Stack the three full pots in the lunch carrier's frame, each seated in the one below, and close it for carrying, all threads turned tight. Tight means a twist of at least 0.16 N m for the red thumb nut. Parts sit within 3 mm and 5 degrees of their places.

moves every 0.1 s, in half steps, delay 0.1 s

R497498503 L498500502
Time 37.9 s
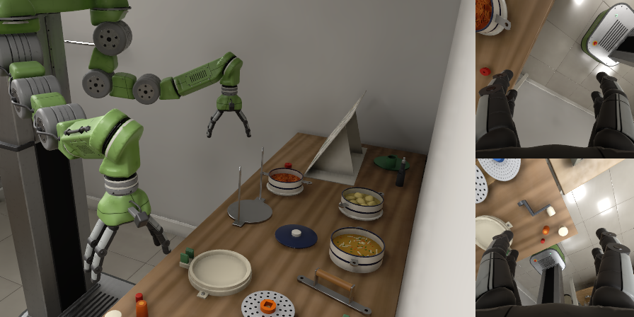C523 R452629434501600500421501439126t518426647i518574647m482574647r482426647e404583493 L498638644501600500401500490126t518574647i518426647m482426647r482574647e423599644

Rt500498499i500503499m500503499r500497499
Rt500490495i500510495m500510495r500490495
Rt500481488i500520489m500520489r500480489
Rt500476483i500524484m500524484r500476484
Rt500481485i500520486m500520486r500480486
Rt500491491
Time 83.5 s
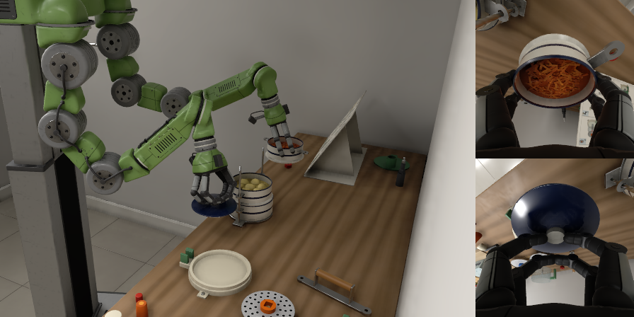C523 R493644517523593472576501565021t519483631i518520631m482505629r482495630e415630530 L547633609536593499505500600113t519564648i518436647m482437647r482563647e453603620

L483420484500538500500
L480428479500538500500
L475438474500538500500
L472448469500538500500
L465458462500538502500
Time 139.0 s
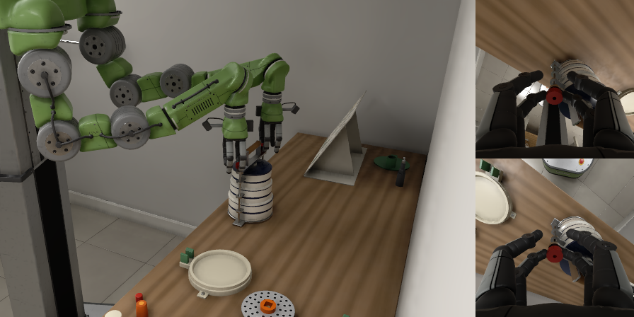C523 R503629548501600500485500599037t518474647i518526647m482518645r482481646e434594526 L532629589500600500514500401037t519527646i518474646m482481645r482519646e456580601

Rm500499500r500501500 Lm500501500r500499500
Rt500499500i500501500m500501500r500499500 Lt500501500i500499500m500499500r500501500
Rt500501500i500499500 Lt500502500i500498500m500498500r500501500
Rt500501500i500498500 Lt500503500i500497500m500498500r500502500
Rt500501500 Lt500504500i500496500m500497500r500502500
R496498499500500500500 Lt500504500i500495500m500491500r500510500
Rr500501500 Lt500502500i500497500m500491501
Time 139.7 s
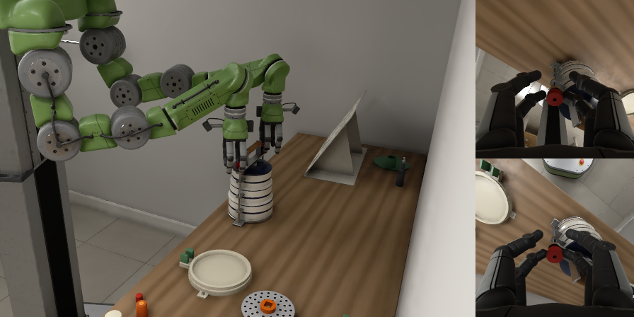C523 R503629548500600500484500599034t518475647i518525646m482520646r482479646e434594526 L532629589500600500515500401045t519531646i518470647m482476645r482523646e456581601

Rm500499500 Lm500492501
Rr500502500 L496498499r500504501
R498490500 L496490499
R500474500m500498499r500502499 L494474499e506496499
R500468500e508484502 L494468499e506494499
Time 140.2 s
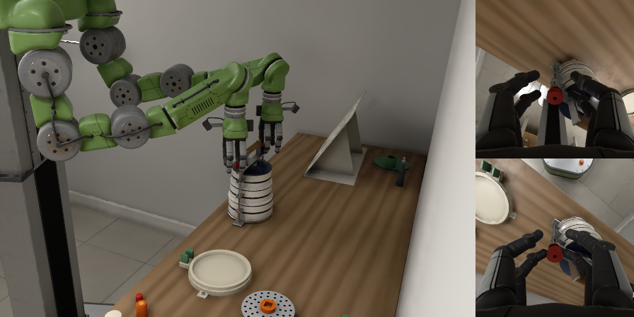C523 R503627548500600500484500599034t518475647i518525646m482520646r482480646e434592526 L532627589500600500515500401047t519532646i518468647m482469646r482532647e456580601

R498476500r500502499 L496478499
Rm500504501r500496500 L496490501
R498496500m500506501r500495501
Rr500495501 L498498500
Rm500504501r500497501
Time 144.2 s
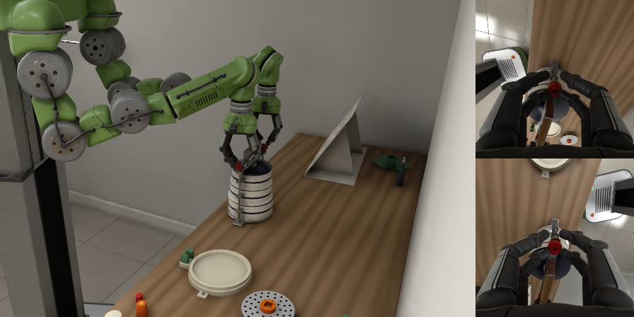C523 R507624544500600500401500512015t518484647i518515646m482516647r482485646e435583524 L527624593501600500599499487015t519515647i518485647m482484647r482516647e455588602

R514500503500384500500 L480502496500384502500
R511504506500384498500e519514506 L481502492500384502500e480474500
R505508505500434498500e515534505 L487506493500434500500
R493510496500522498500e504532501 L500508500500522500500
R485508493500588500500 L509508506500588500500
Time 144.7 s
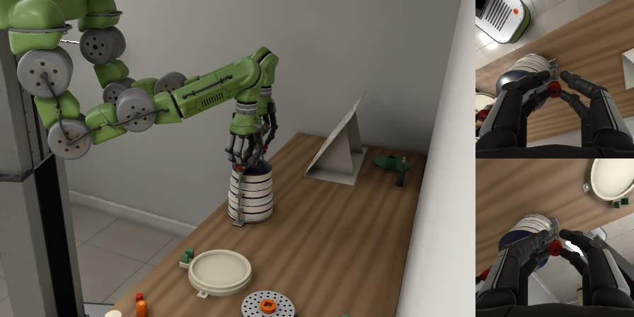C523 R511625545500600500422500438015t518484647i518515646m482515646r482484646e439582525 L524625592501600500578499562015t519515647i518485647m482484646r482516647e451587602

R483506492500614500500 L515508505500614502500
R482506496500620500500e490520498 L518508502500620502500e510460500
R482506500500620500500e490514500 L517508498502620500500r500499500e513472499
R481506504500620500500e491514502 L515508495502618498500e513492497
R480506506500620502500e493514503 L512508492502618500500e515504495
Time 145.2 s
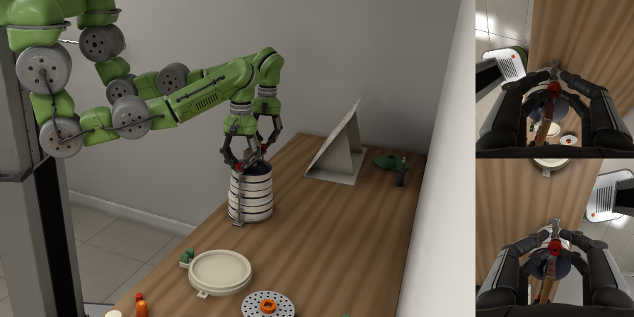C523 R506625545501600500409501541015t518484647i518515646m482516646r482484646e435588524 L529625592501600500591499458015t519515647i518485647m482484646r482516647e454580602

R484506509500620502500e493506503 L513508488502620500500m500500501e516502493
R487506514500620502500e495504505 L509508486500620500500e512500492
R489504512500606502500e497500505 L505506487500606500500e508502493
R494500511500584502500e501500504 L503502488500584500500e508502493
R496500507500554502500r500501501e503500505 L500500492500556500500e503502495
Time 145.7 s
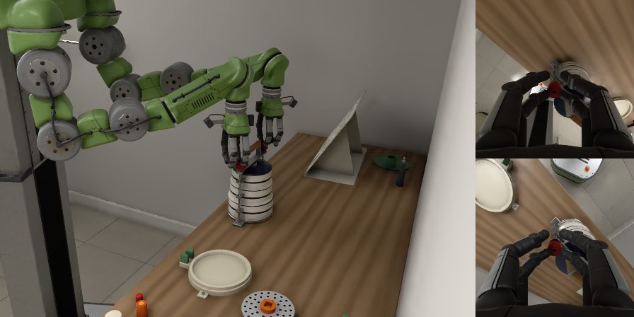C523 R504625547501600500474500597015t518484647i518515646m482516646r482484646e434589525 L531625589500600500526500403015t519515647i518485647m482484646r482516647e456579601

R497498503500526500500 Lr500499500
L498502500500508498500
hold
hold
Lm500501501
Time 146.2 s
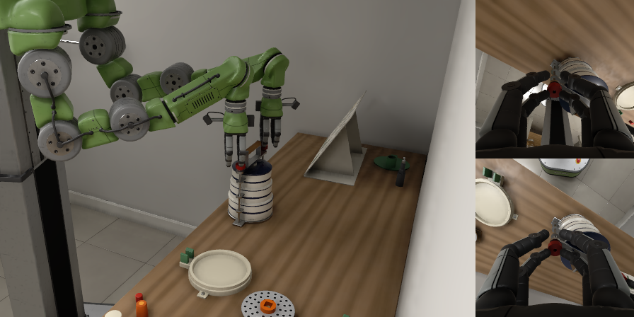C523 R503625548500600500491500600015t518484647i518515646m482516647r482485647e434589526 L531625588501600500509500400015t519515647i518485647m482484647r482516647e456579600

R498500500500498500500r500499500 L498502502500498500500r500499500
R499496496500478500500 L497498503500478500500
R500494492500452500500 L496496507500452500500
R503494488500420500500 L493496513500422500500
R505496487500398500500 L489496514500398500500m500500499
R507498485500386500500 L487498514500386500500r500501500
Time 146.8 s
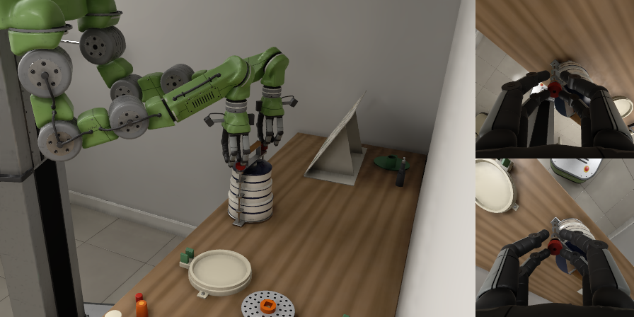C523 R504625546500600500451500587015t518484647i518515646m482516647r482484647e433585525 L531625590500600500548500412015t519515647i518485647m482485648r482515647e456582601

R509498488500384500500e513490497 L483500511500382500500e495512505
R512498490500382500500e516498499 L482498508500382500500e491504504
R513500495498384500500e520500502 L481498504500384500500e489498504
R515500497498384500500e518494504 L482498500500384500500
R516500501500382500500e518494504 L480500498500384500500
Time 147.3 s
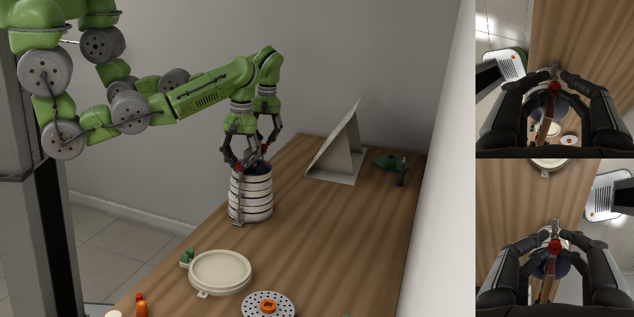C523 R508624544500600499400500502015t518484647i518515646m482516647r482484647e436583524 L527625593501600500600499498015t519515647i518485647m482485647r482516647e453585602

R515502505500382500500 L481504494500384502500
R511504506500398498500 L483506492500398502500
R500506502500476498500 L495506497500476500500
R489508496500562498500 L505510503500562500500
R481508492500608500500 L513510507502608500500r500499500
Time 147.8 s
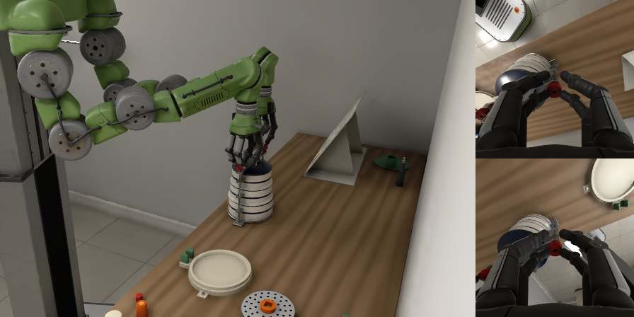C523 R510625545500600499418500443015t518484647i518515646m482516647r482484647e438583525 L524625592501600500582499557015t519515647i518485647m482485646r482516647e452589602

R481506494500618500500r500501499 L515508505502618500500
R482506498500620500500 L518508502502620500500
R481506502500620500500e492518500 L516508499502622500500
R481506504502620502500e492508500 L515508495502620500500m500500501r500499500e504486499
R484506509500620502500m500499500e493508503 L514508491500620500500e511478496
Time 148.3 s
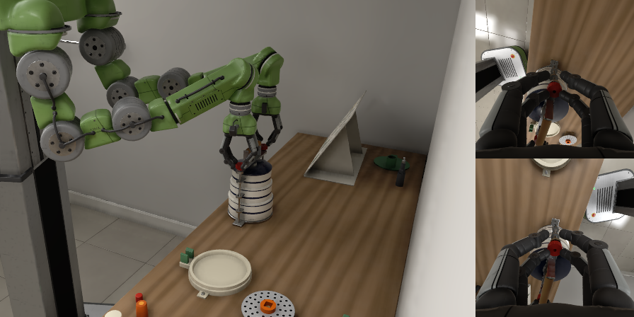C523 R506626545501600500409501541015t518484647i518515646m482516647r482484646e435588524 L529625592500600500591500459015t519515647i518485647m482485646r482516647e455582602

R485506513500620502500e496510507 L511508488500620500500e512484492
R488504516500620502500e496506507 L509508486500620500500e510494492
R492502517500620500500r500501501e500502508 L505504485500620498500r500499500e508504490
R495498515500604500500r500502501 L503502484500606498500e502498492
R497494503500526502500e503506505 L501498496500528498500e500502498
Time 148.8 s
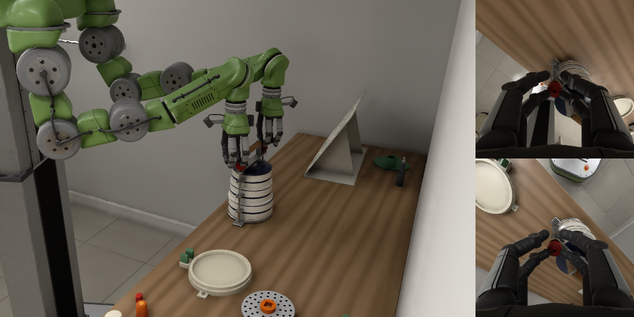C523 R503625548501600499489501599015t518484647i518515646m482516647r482484646e434589526 L531625589500600500511500401015t519515647i518485647m482485646r482516647e457579600

R498494489500442502500m500498500 L496494509500444498500
R501494484500394502500m500499500 L492494517500396500500
R503494484500384500500m500500499r500500499 L488496516500384500500
R507496485500384500500m500501500 L485498513500382500500
R511498488500384500500m500501500r500499500e505488497 L483500511500384500500r500501500e493514505
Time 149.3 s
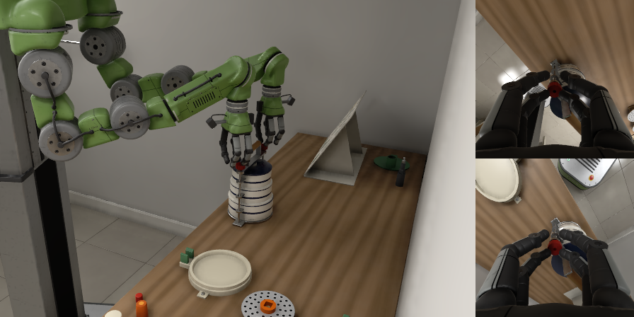C523 R505625546500600499434501575015t518484647i518515646m482515646r482486647e434585524 L530625591500600500566500424015t519515647i518485647m482484647r482515647e456584602

R514498491500384500500e513488499 L482498508500384500500
R515500495500384500500e515490499 L482500506500384500500
R515500499500384500500 L482500500500384500500
R514500501500384500500 L480500496500384500500
R513500505500382500500 L481500492500384500500
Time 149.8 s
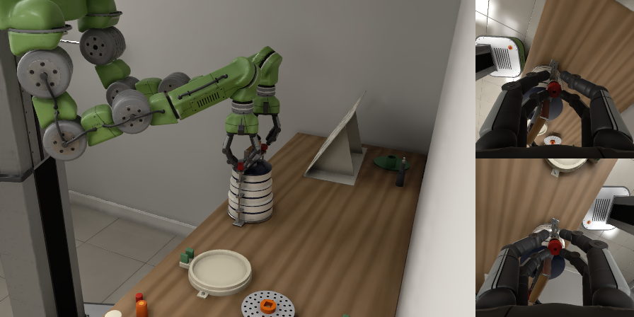C523 R509625544500600500402500481015t518484647i518515646m482515646r482485647e437581524 L526625593501600500598499519015t519515647i518485647m482484647r482516647e453589602

R511504506500398500500 L483506492500398502500m500501499
R500508500500476498500e511536504 L494508499500476502500e490462500
R489508494500562498500e502556498 L505510505500562502500
R481508492500608498500 L513508505500608500500r500499500
R481508494500618500500 L515508505502618500500m500500501
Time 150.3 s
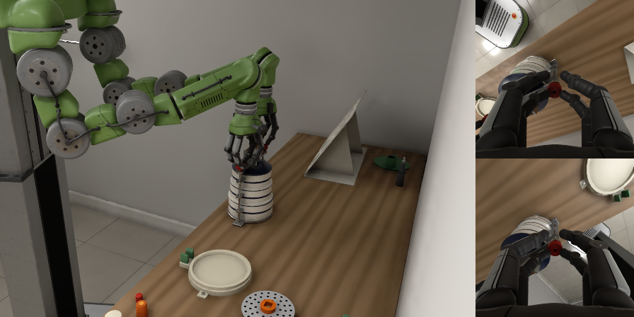C523 R509625545501600500408501460015t518484647i518515646m482516646r482485647e438586525 L525626592500600499592500540015t519515647i518485647m482485646r482517647e452584603

R482508496500620502500 L518508502502620500500
R482506500500620502500 L517508498500620500500e515484499
R481506504500620502500r500499500e500514502 L516508493500622500500r500498500e515496497
R482506508500620502500m500499500e487494503 L514508491500622498500e516504493
R483506511500620502500e487486503 L511508486502620498500e514504491
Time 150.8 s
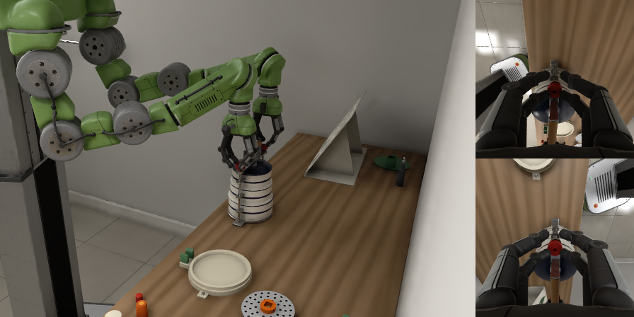C523 R505626545501600500420501559015t518484647i518515646m482516646r482485646e435590525 L530626592500600499580500441015t519515647i518485647m482485646r482516647e455580602

R487506514500616502500 L507506485502616498500m500499502e510500492
R491502512500596502500r500500501e501498506 L503504486500596500500e508506493
R494498509500570502500e499488504 L502502490500572500500r500498499e505510497
R497498505500540500500e500490502 L499502494500542500500r500498499
R498500502500516500500 L498502498
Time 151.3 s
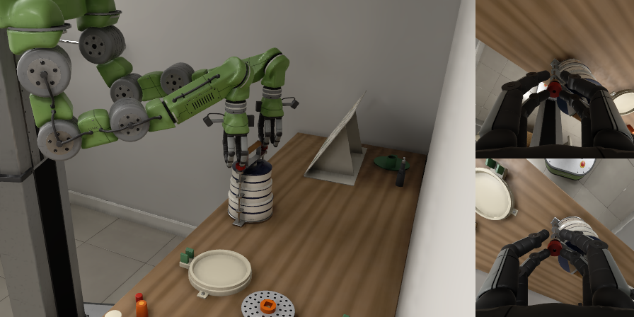C523 R503625548500600500488500599015t518484647i518515646m482516647r482484647e434588526 L531625589500600500512500401015t519515647i518485647m482484647r482515647e457580600

hold
R496500499
R496500499500496500500 L498502502498498498500
R497496495500478500500 L497498503498478498500m500499500
R500494492500452500500 L496496507500454500500m500499500r500499500
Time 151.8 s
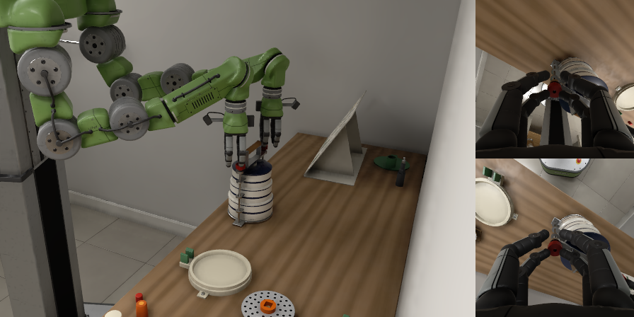C523 R503625548501600500489501599015t518484647i518515646m482515647r482484647e434588526 L531625589500600500512500401015t519515647i518485647m482484647r482515646e457580600

R503494488500420500500 L493496513500422500500m500500499
R505496487500398502500 L491496514500398500500r500501500
R507498485500386500500e509488496 L485498513500386500500e499520506
R511498488500384500500e515498497 L483498511500384500500e493510505
R512498490500384500500e516496499 L482498508500384500500
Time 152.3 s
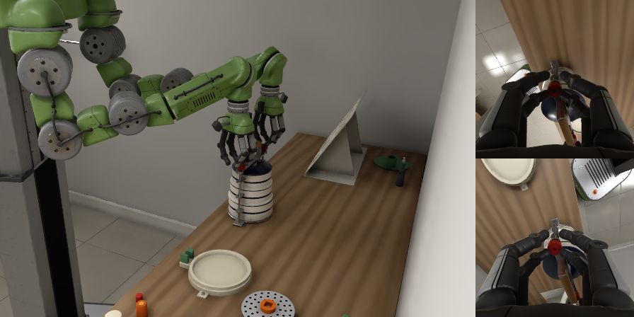C523 R506625545500600500414500552015t518484647i518515646m482515647r482484647e434584524 L529625592500600500586500449015t519515647i518485647m482484646r482515646e455584602

R515498495500384500500e516492501 L481498504500384500500
R515500497500382498500 L480502500500384500500
R514498501500382498500 L480500498500384500500
R513500505500384500500 L481502494500384502500
R510506508500400500500e519510508 L484506490500400502500e486480497
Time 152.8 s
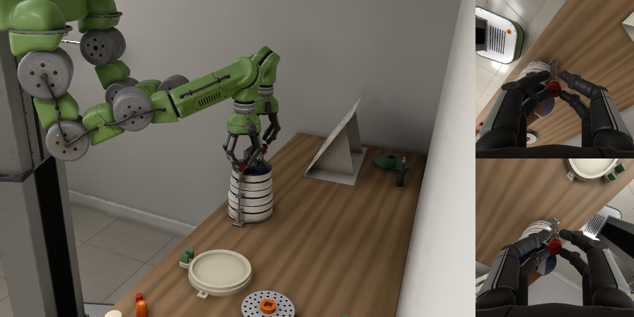C523 R510625544500600500408500461015t518484647i518515646m482515647r482484647e437581524 L525625592501600500592499539015t519515647i518485647m482484646r482516646e453590602

R502508502500476498500 L495508497500478500500
R489508494500560498500 L507508504500562500500
R481508492500606500500 L513508507502606500500
R481506494500618500500r500501499 L515508505502616500500m500500501r500500501
R482506496498620500500 L516508501500618500500
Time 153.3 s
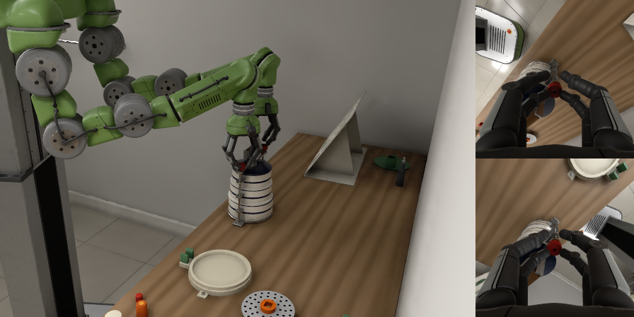C523 R508626544501600500400501490015t518484647i518515646m482515646r482483647e437587524 L526625593501600500600499510015t519515647i518485647m482485646r482516646e452583603

R482506500500620502500 L517508498502620500500
R483506504500620502500r500502500 L515508495502620500500e515490495
R484506509500620502500e501512504 L514508491502620500500m500500501r500500501e518502494
R485506511500618502500e489488504 L511508488502618500500e516508491
R487504514500618502500 L507508485502618500500e510500492
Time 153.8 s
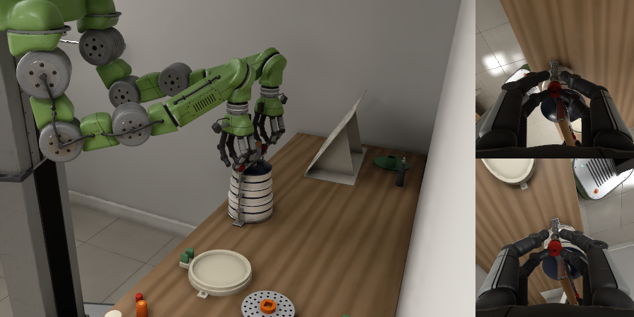C523 R504626546501600500442500581015t518484647i518515646m482516646r482484646e435591525 L530625591500600500558500418015t519515647i518485647m482484646r482515647e456580602

R490502516500620502500 L503506484500620498500m500500501e506500491
R495498515500604500500 L501502486500604498500e501492494
R497496503500526502500 L498498498500526500500
R498494491500442502500 L496496509500442500500
R501494484500394500500 L492496517500394500500
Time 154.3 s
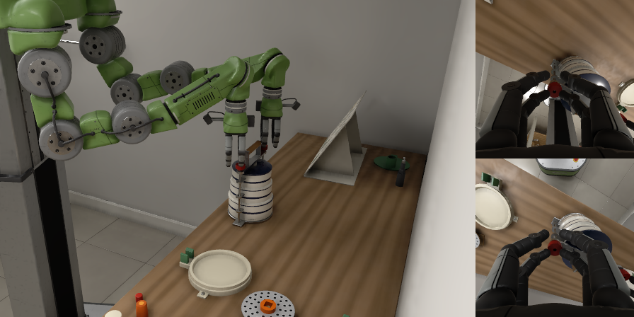C523 R504625548500600499481500598015t518484647i518515646m482515646r482485647e434589526 L531625589500600500519500402015t519515647i518485647m482484647r482516647e456579601

R503494484500384500500r500499500 L488496516500384500500
R507496485500384500500r500499500 L485496513500384498500
R511498488500384500500e505488497 L483498511500384500500m500500499r500500499e495518505
R512498490500384500500e508500500 L482500506500384500500e491506504
R514500493500382500500e515488499 L483500504500384500500
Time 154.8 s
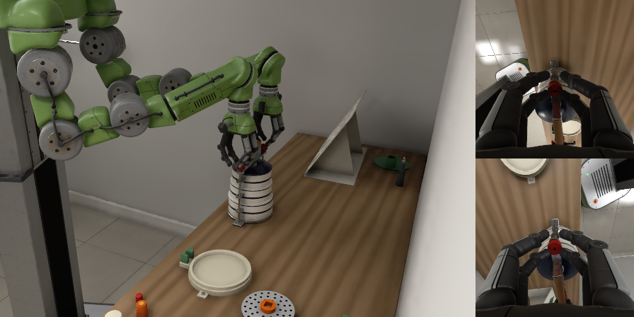C523 R506625545500600500409500542015t518484647i518515646m482515646r482484647e434585524 L529625592500600499590499457015t519515647i518485647m482484647r482516647e455584602

R517498498500382500500e514480501 L482498500500384500500
R516498501500384500500e516486503 L480498498500382500500
R513502507500384500500 L479504493500382502500
R511506506500398498500 L483506492500398502500
R500506502500476498500 L497506497500476502500
